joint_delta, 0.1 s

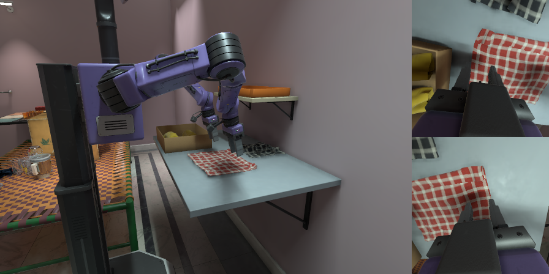R joints 113 34 54 109 -74 -68 92, 505 -126 888, 23 0 -97, 0 -100 0, 39. L joints 118 28 47 109 -71 -61 91, 504 114 887, 23 0 -97, 0 -100 0, 42. Torso joints 741. Base. Camera 57 -903 1191, 36 90 -26, 93 -37 -1

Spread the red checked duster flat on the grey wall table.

R520514486587552479542500 L524524489597539482537500 T499 B500500500
